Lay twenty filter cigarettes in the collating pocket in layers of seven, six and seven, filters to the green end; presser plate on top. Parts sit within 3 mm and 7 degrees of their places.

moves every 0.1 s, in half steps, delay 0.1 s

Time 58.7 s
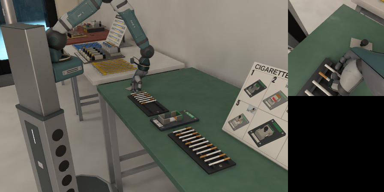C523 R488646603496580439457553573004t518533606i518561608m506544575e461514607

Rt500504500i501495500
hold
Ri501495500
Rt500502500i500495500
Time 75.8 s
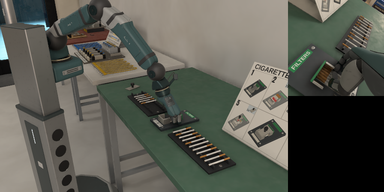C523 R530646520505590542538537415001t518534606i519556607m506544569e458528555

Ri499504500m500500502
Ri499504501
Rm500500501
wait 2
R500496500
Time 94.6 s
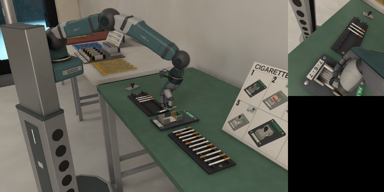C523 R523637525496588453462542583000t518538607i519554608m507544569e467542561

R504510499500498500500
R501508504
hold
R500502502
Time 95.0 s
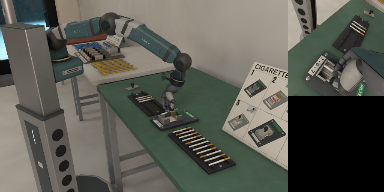C523 R524639523497588453462542582000t518538607i519554608m507544569e467545560

hold
R500500500
hold
R500502500
R500508500
R500514498500502500500
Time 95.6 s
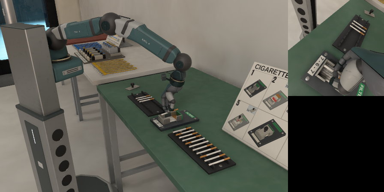C523 R524640524497588453462542582000t518538607i519554608m507544569e468545561

R500518498
R500520500
R500518502
R500512500
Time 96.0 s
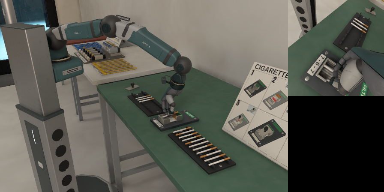C523 R524643523496588453462542583000t518538607i519554608m507544569e468548560

R500506500
Rt500501500
Ri500499500
R500500500t500499500i500501500
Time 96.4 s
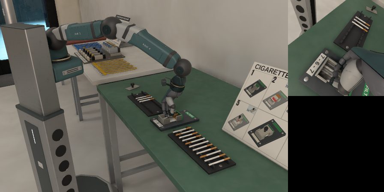C523 R524645523496588453462542583000t518538607i519554608m507544569e468549560

Rt500497500i500504500
Rt500494501i499506500
Rt500496500
hold
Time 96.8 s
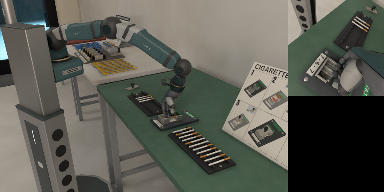C523 R524645523496588453462542583000t517535607i519557608m507544569e468549560

hold
Ri499503501
hold
hold
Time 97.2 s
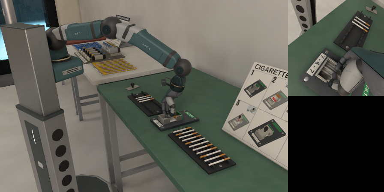C523 R524645523496588453462542583003t517533607i518559607m507544569e468549560

hold
R500496500
R500492500i499503501
R500488500i500502500m500500501
R500484502i500500499m500500503
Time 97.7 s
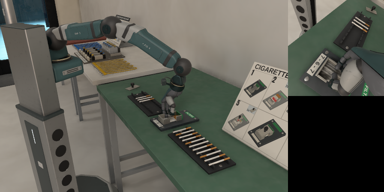C523 R524644523496588453462542583005t517533607i518562609m507544569e468548560

R500480502m500500504
R498476502i500498500m500500504
R494478511
R488482526498500500500i500499500
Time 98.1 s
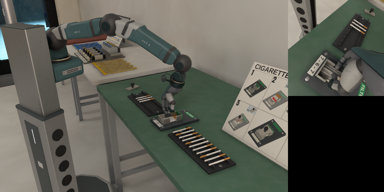C523 R524640524496588453462542582004t517533607i518562608m507543573e468545561

R477484551498502502500
R465486575497502505500
R456490597497502505500
R448494609495500505500
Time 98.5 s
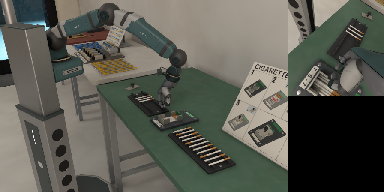C523 R519637534495587452463543582004t518533607i518561608m507543574e466533566

R445496613495500505500
R443498614495498505500
R443502612495496505500
R446504607495494505500
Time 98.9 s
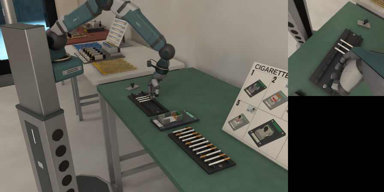C523 R508636560493585448461545580004t518533607i518561608m507543574e463519580

R452508596494494503500
R459510578496494503500
R471514552498494502500
R483514527498496502500
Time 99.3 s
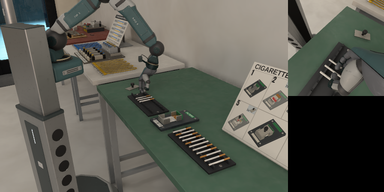C523 R497637582493583444456548576004t518533607i518561608m507543574e461513593

R492514510
R500514500
R501510496
hold
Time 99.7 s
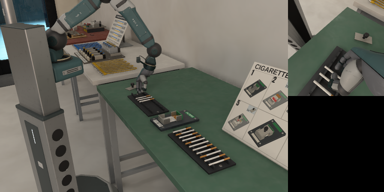C523 R495640587494582444455548575004t518533607i518561608m507543574e461514596

R500502498
hold
hold
hold
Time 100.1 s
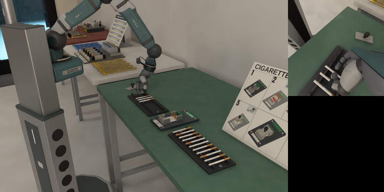C523 R495641586494582444455548575004t518533607i518561608m507543574e462514596

R500510500
R500520500
R502522500
R500518500
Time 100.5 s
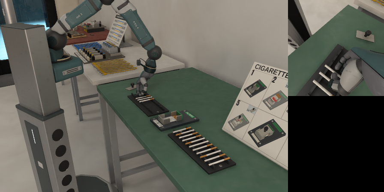C523 R495644586494582444455548575004t518533607i518561608m507543574e463516596

R500512500
R500508500
hold
hold
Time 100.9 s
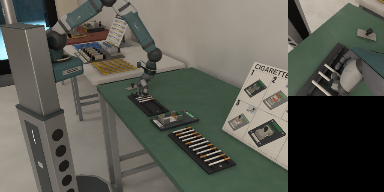C523 R495646586494582444455548575004t518533607i518560607m507543574e464518596

Rt500504500i500496501
hold
Ri500495500
Rt500502500i501495500
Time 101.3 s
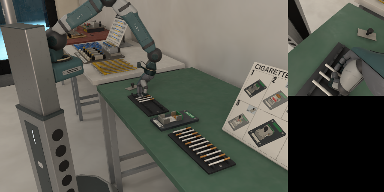C523 R495646586493583444455548575000t518536607i518557608m507543574e464518596

Rt500502500i501495500
Ri500501500
R500498500i500501499
R500494500t500501498i500497498
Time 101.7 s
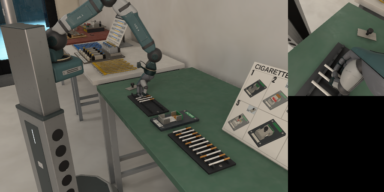C523 R495646586494582444455548575000t518538607i519555608m507543574e464518596

R500488500m500500497
R500482500
R500478500m500500497
R500476500t500502499m500500497
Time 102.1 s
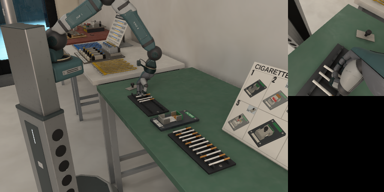C523 R495643586494582444455548575000t518537606i519553608m507543571e463516596

R500478500
R500486500
R500494500
hold
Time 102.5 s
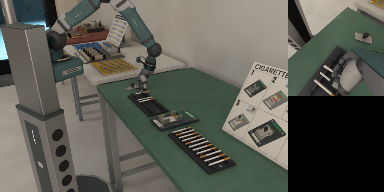C523 R495640586494582444455548575000t517537606i519553608m507544569e461513596

hold
hold
R504496489500502500500
R512492474502502500500
R523490449504504497500
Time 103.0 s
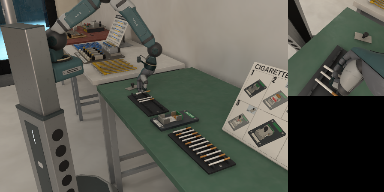C523 R496639584493583444455548576000t517537606i519553608m507544569e461513595

R536492427504508497500
R544492407504508497500
R551494396506506497500
R554494391505506495500
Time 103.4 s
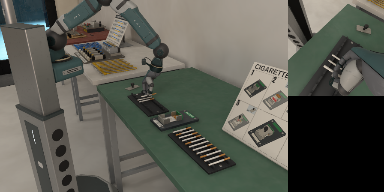C523 R504637566492585447460546579000t517537606i519553608m507544569e462516585

R554496393503504495500
R554498393503502495500
R554500395503502493500
R548502406503500493500
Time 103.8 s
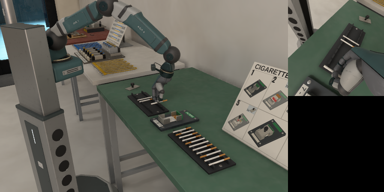C523 R515636542493587451464544582000t517537606i519553608m507544569e465526571

R541504422
R529506448
R519508470500498498500
R510510488
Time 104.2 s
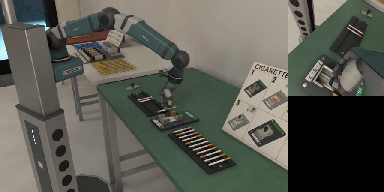C523 R523637526495588452465543583000t517537606i519553608m507544569e467540562

R504510499500500498500
R503508504
hold
R500502502
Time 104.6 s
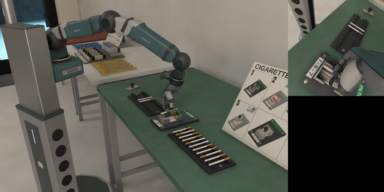C523 R524639525496588452465543583000t517537606i519553608m507544569e467543561

hold
R498500500
hold
R500500500
R500508498
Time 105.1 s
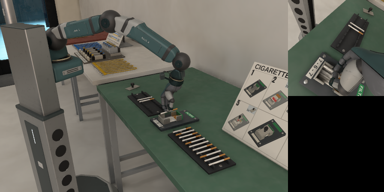C523 R524639525496588452465544583000t517537606i519553608m507544569e467543562

R500516498
R500516500
R500514500
R500514500
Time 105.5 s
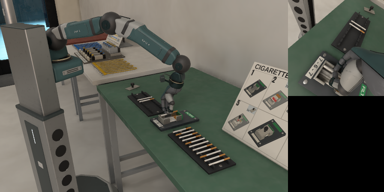C523 R524642525496588452465543583000t517537606i519553608m507544569e468545561

R500514500
R500510500
R500508500
hold
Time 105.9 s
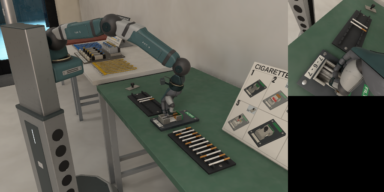C523 R524645525496588452465543583000t517537606i519553608m507544569e468547561

R500502500
R500502500t500501500i500499500
Rt500499500i500501500
Rt500496501i500504500
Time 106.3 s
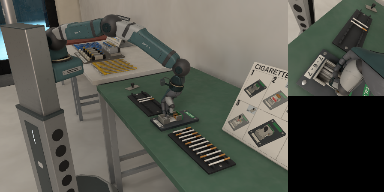C523 R524646525496588452465544583000t517537606i519553608m507544569e468547561

Rt500494500i499505500
Rt500497500
Ri499503500
Rt500501500i499503501
hold
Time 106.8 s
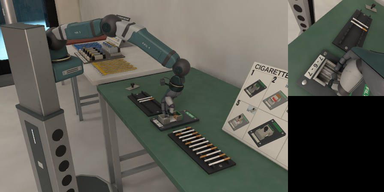C523 R524646525496588452465543583003t517533607i518558608m507543569e468547561

Ri499503501
hold
Ri499503501
hold
R500500502
R500496502
R500492502
R500486500i500502500m500500501
R500482500i500501500m500500503
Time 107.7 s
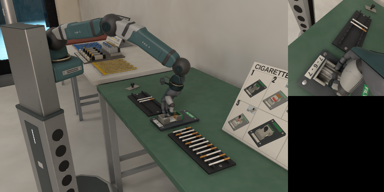C523 R524644525496588452465543583004t517533607i518561608m507543569e468546561

R500478500i500500499m500500504
R500476502m499500504
R501480504498504500500
R499486506496510499500
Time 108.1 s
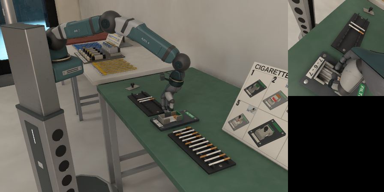C523 R524639525495587452466544583004t517533607i518561608m506543573e467542562

R496490513494520499500m500500501
R493490519490530500500
R493492528486542499500
R492494534483554495500
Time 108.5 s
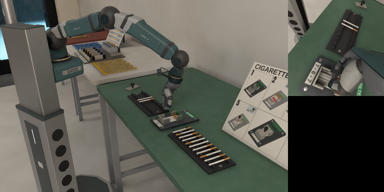C523 R523637528487585448481549585004t517533607i518561608m506543574e467539563

R489494539482564493500
R485494543482574493500
R484496546482584491500
R484496546484590489500
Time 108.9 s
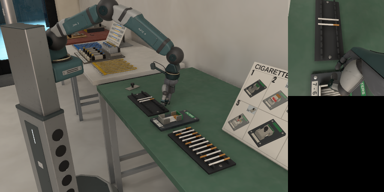C523 R519636538464579450526560575004t517533607i518561608m506543574e465530567

R484496546486592488500
R482496546490594488500
R480498546491594485500
R480498546495594485500
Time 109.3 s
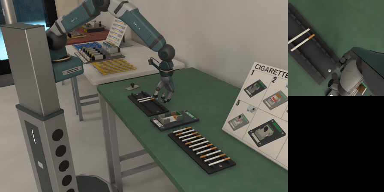C523 R515635549444579476572561533004t517533607i518561608m506543574e462521571

R477498545499596484500
R475498545501596484500
R475500545505594481500
R474502547507592481500
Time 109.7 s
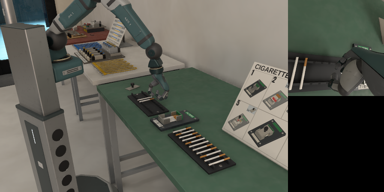C523 R510635560451586515582551474004t517533607i518561608m506543574e456511575

R474502545509586480500
R473504543511580482500
R476506539513570483500
R480508534512560486500
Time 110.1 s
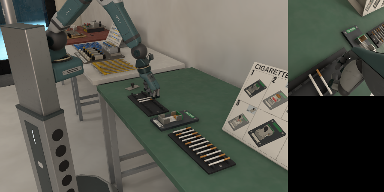C523 R505636571484589543558544432004t517533607i518561608m506543574e450503579

R484508527510546488500
R487508521508534490500
R492510514507522495500
R495510509504514497500
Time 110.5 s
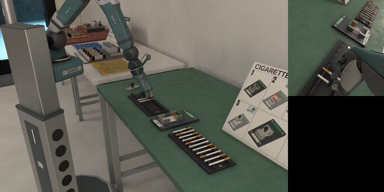C523 R503638577507586551538546419004t517533607i518561608m506543574e448501582

R499512506
R498512502500502500500
R500508500
R500504500
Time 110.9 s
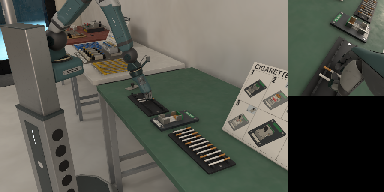C523 R503640578510585552534546418004t517533607i518561608m506543574e450503582

R500502500
hold
R500500500500500500500
hold
R500502500
R500512500
R500522500
